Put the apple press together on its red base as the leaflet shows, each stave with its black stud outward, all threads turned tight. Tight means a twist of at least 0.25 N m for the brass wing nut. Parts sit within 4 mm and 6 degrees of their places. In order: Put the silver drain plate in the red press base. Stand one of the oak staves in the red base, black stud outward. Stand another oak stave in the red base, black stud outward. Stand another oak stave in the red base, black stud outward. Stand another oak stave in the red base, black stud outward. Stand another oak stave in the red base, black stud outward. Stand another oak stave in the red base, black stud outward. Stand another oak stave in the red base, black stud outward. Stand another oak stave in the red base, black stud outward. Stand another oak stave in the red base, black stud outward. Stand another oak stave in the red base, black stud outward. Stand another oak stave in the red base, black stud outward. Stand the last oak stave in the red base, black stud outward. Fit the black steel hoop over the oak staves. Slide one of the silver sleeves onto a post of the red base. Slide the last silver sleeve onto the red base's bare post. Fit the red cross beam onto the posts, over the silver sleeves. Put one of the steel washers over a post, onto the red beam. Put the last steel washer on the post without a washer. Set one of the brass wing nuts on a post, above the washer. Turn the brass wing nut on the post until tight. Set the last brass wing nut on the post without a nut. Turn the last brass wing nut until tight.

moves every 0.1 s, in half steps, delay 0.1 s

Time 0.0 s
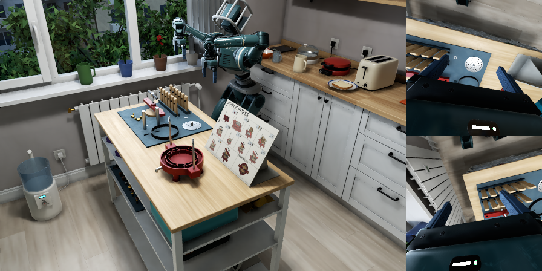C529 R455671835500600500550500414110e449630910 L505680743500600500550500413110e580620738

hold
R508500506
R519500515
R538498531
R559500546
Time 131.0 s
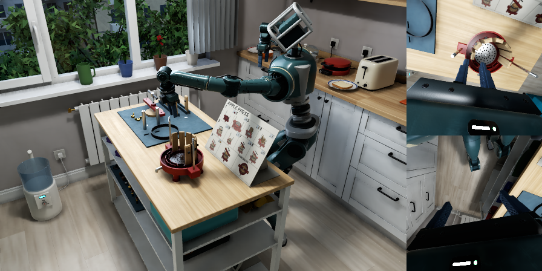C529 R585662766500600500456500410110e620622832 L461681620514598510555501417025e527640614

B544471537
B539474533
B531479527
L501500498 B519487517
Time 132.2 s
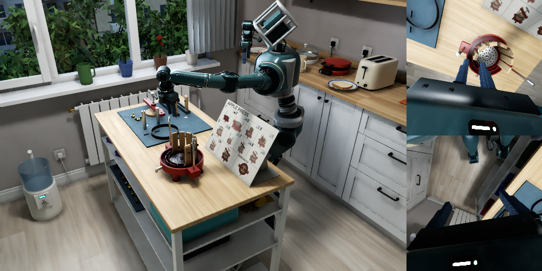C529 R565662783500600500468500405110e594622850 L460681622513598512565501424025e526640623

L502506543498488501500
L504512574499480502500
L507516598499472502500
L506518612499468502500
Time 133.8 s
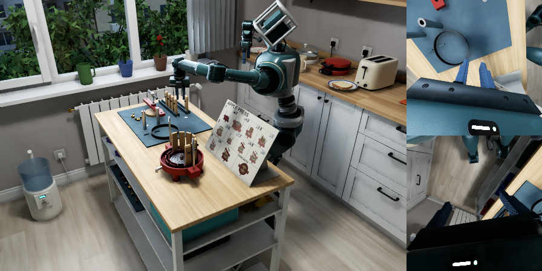C529 R565662783500600500468500405110e594622850 L463696709500600506600500500025e511635648

L506518610498468501500
L506520610496468499500e478494600
L506520612496468499500e483496609
L506518612498468499500
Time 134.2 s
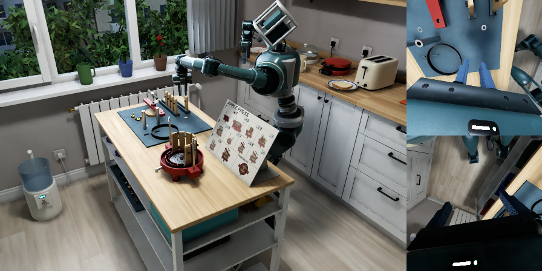C529 R565663783500600500468500405110e594622850 L464700733499600503597500524025e506634670

L506518610498468501503
L506520612498468501500
L508526610498470499500
L506536590498476499500
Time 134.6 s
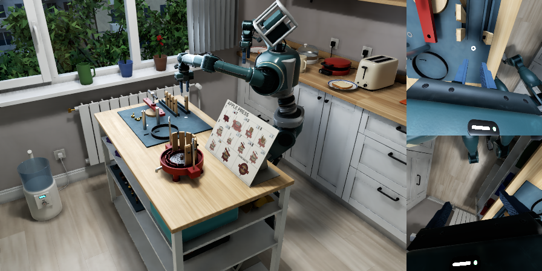C529 R565662783500600500468500405110e594622850 L465704756500600501589500546028e506639694

L504546565498486501500
L500544535501494502500
L499532513
L498516501
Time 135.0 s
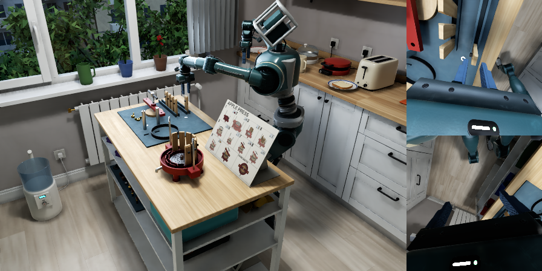C529 R565662783500600500468500405110e594622850 L466712765499600500586500552028e508646704

hold
hold
hold
L502508499
L502520499
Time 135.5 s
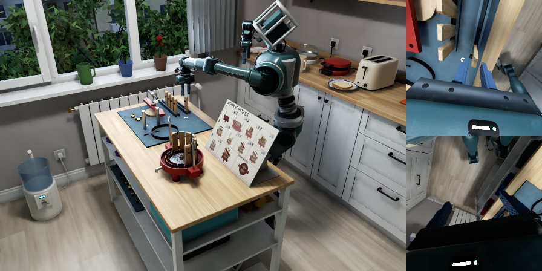C529 R565662783500600500468500405110e594622850 L466714765499600501586500551028e508646704

L502532499
L500536500
L500532500
L500522500
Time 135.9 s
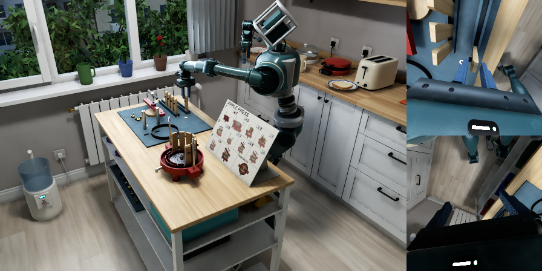C529 R565662783500600500468500405110e594622850 L466721765499600500586500552028e508650704

L500512500500502500500
hold
hold
L500498500500500500472
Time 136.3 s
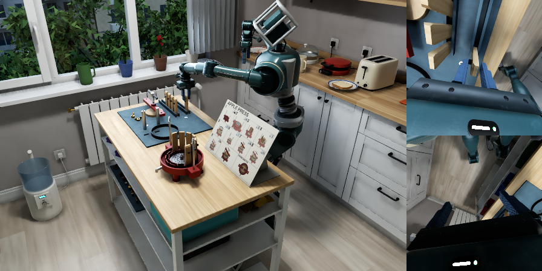C529 R565662783500600500468500405110e594622850 L466722765499600500586500551028e508651705

hold
hold
hold
hold
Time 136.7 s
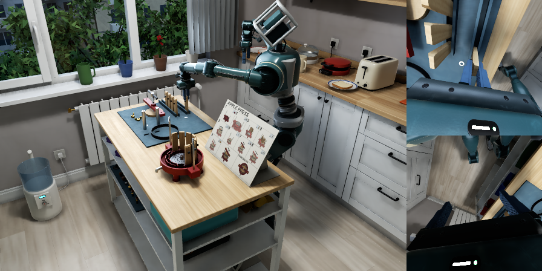C529 R565662783500600500468500405110e594622850 L466722765499600500586500551011e508651705

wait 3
L500482500
L499460498
L502440491
L502432479500502500500
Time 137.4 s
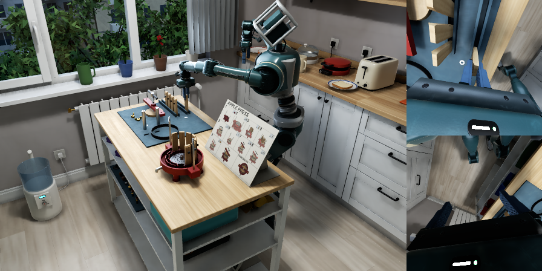C529 R565662783500600500468500405110e594622850 L466717765499600500586500551011e507647703

L508438446500508500500
L513452413500516500500e487444402
L515462392499522498500
L514466388499524498500
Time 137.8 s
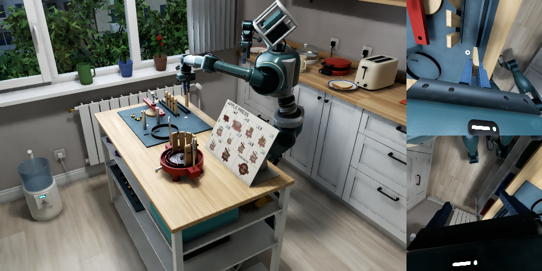C529 R565662783500600500468500405110e594622851 L468705752499600501590501544011e505636684

L514468388498524499500
L515468390498522499500
L514466388499522498500
L510466387500522500500
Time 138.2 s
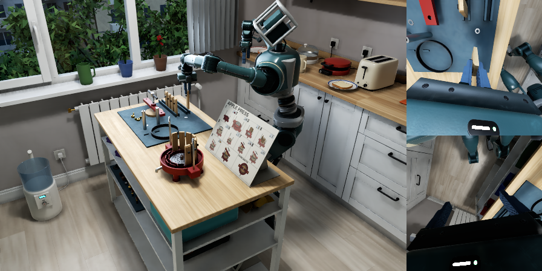C529 R565663783500600500468500405110e594622851 L471698729499600501596501528011e508631660

L506466388500522500500e535490403
L504468389498524499500
L500468390498524499500
L498466388498522499500
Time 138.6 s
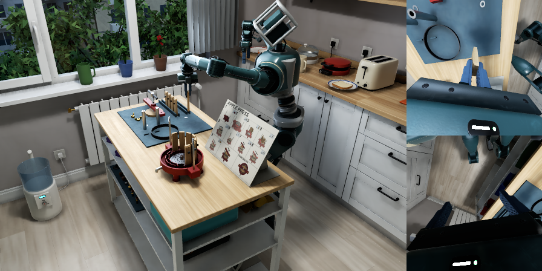C529 R565663783500600500468500405110e594622851 L473690705499600501599500511011e516631640

L494466388500522500500
L490466389500522500500
L486466390498522501500e541512447
L484466390498522499500e538508456
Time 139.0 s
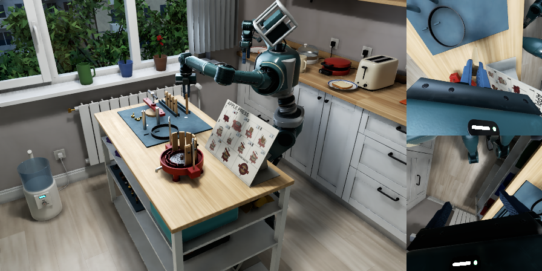C529 R565662783500600500468500405110e594622851 L472683681499600501600501495011e525634626

L482466391498524499500
L478466390498522501500
L474466391498522501500
L472466392498522499500
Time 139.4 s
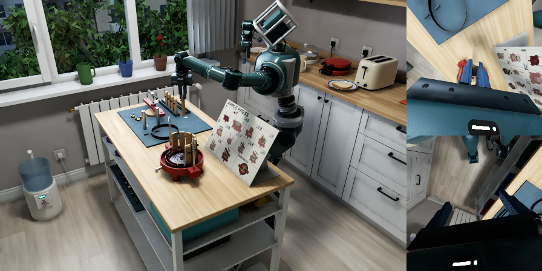C529 R565662783500600500468500405110e594622851 L468676658500600501598500478011e531637620

L468466395498522499500
L467466395498522501500
L465468396498522501500e494480514
L465472396498522501500
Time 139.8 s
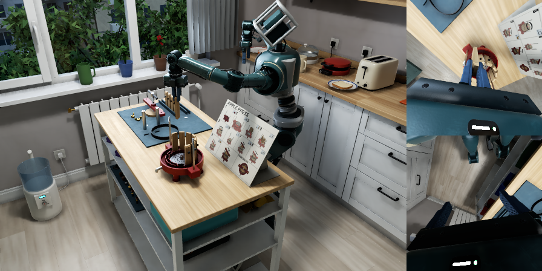C529 R565663783500600500468500405110e594622851 L462669635501600501593500463011e531636620

L463488398498520501500
L465514406498514501500
L475552434498508501500
L487584468
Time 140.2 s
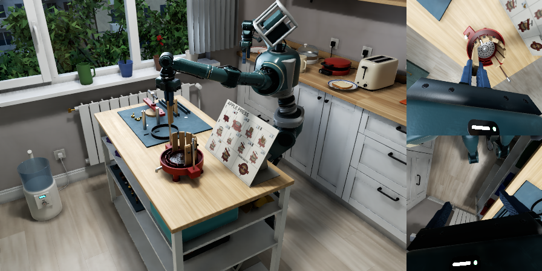C529 R565662783500600500468500405110e594622850 L455669615501600501587500451011e526635625

L495606489
L498612499
L498604501
L500586500502500501500
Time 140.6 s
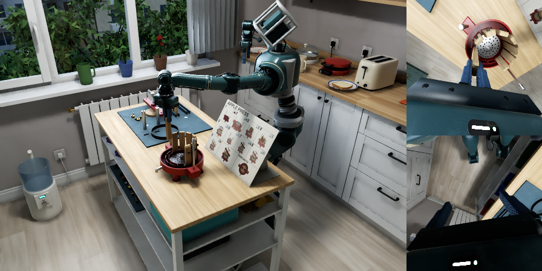C529 R565662783500600500468500405110e594622850 L454691612501600500587499451011e528644620

L501560502
L501538502
L500516500
L500504500
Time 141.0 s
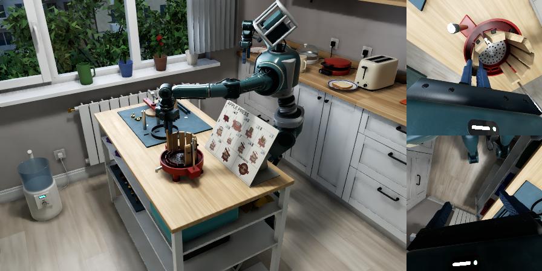C529 R565662783500600500468500405110e594622850 L455703612500600501587500451011e529647619

hold
hold
L498508501
L498518501
L500526500
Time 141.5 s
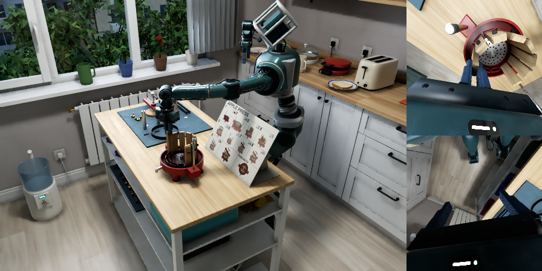C529 R565662783500600500468500405110e594622850 L454705612500600501587500451011e529648619

L501526502
L501526502
L500522500e501498502
L500514500
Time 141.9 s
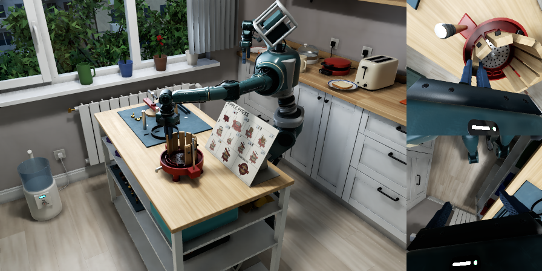C529 R565663783500600500468500405110e594623850 L454710612500600500587500451011e529649619

hold
hold
L500500500500500500514
hold
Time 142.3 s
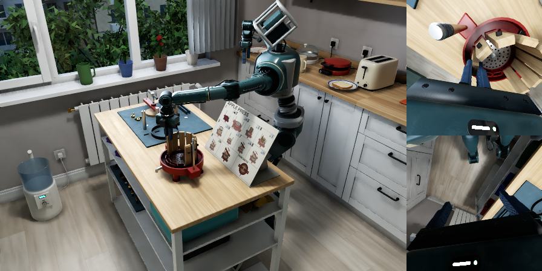C529 R565662783500600500468500405110e594623850 L454711612500600500587500451012e528649619

hold
hold
hold
hold
L500486500
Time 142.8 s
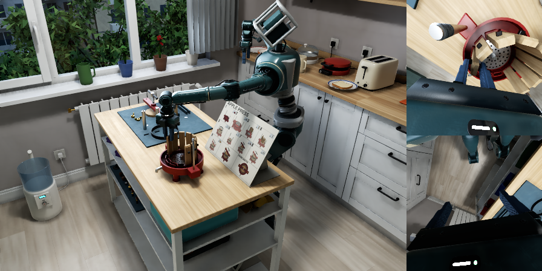C529 R565662783500600500468500405110e594623850 L454711612500600501587500451025e528649619

L500468500
L500442500
L500420500
L500406500
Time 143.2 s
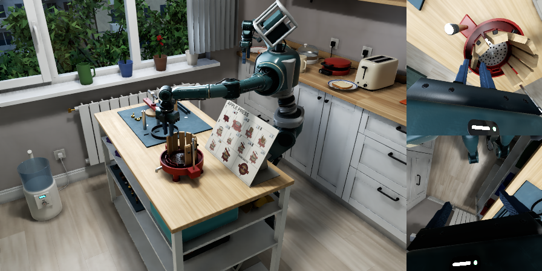C529 R565662783500600500468500405110e594623850 L454700612500600501587501451025e529646619

L500404500
L499410498
L500420500
L500442500
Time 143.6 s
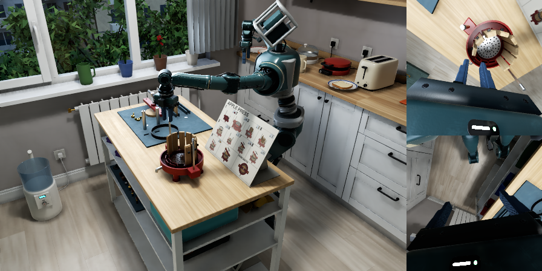C529 R565663783500600500468500405110e594623850 L454681612500600501587501451025e527639623

L500466500
L499486498
L500496500
L500500500
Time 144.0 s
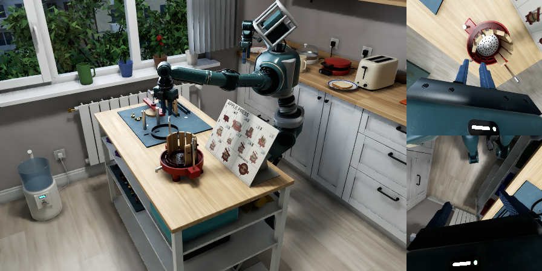C529 R565662783500600500468500405110e594623850 L454676612500600501587500451025e526638624

hold
B499501500
B495502499
B489504497
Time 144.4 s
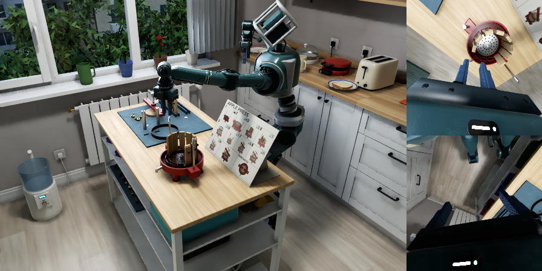C529 R565663782500600500468500405110e595623850 L455676612500600501587500451025e527638624

B480508494
B472512492
B464515491
B457518489
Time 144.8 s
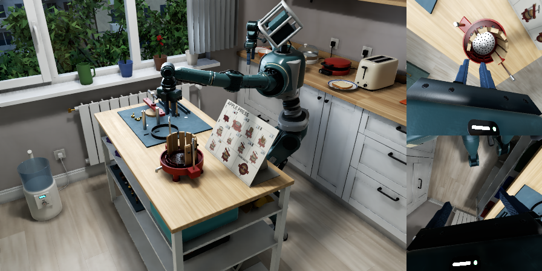C529 R575663775500600500466500406110e606623842 L461676607500600501586500449025e533638617

B451520487
B446522485
B441524484
B438526483
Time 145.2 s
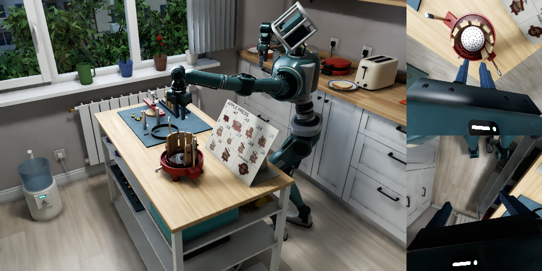C529 R595663760500600500462500408110e629623826 L474676598500600501584500445025e547638604

B435528483
B434528483
B435528482
B435527482
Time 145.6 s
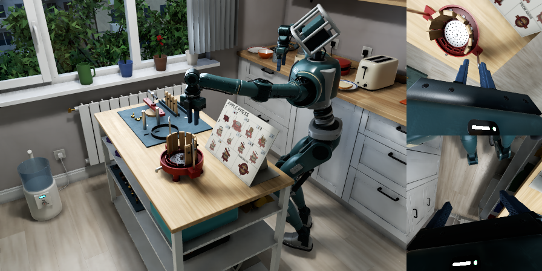C529 R619662740500600500457500410110e657623804 L490676584500600501581500441025e563638587

B437526483
B439525484
B444524485
B448522486
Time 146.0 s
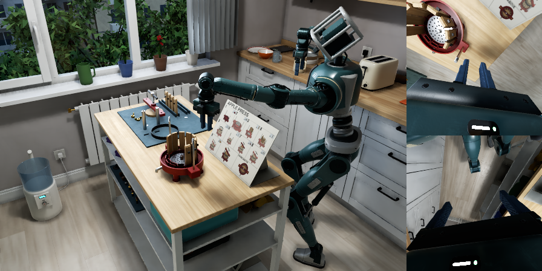C529 R641662721500600500453500412110e681623783 L504676571500600501578500437025e577638571

B454519488
B461516489
B468513491
B476510493
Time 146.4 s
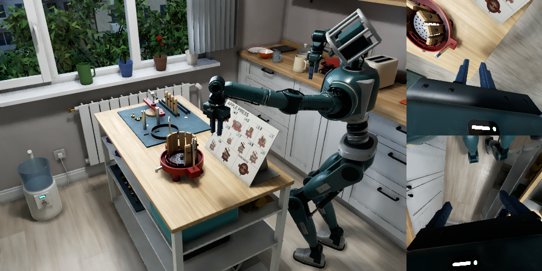C529 R654662707500600500450500413110e697623768 L513676562500600501576501435025e585638559

B484507496
B492503498
B496501497
B495502492
